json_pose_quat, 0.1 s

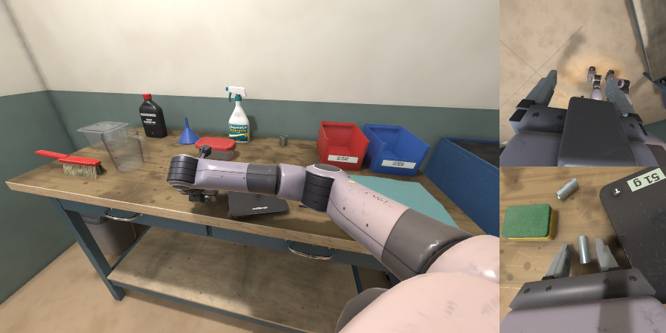R 618 -194 921, 55 -37 -75, -58 -82 -2, 48. L 484 369 1061, 0 0 -100, 0 -100 0, 94. Camera 135 -48 1290, 74 -46 -49, -53 -85 0
{"right": {"position": [0.618, -0.194, 0.921], "rotation": [0.098, 0.892, -0.286, 0.337], "gripper": 0.048}, "left": {"position": [0.484, 0.369, 1.061], "rotation": [0.001, 1.000, 0.000, 0.000], "gripper": 0.094}}

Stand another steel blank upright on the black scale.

{"right": {"position": [0.617, -0.194, 0.920], "rotation": [0.100, 0.892, -0.286, 0.337], "gripper": 0.008}}
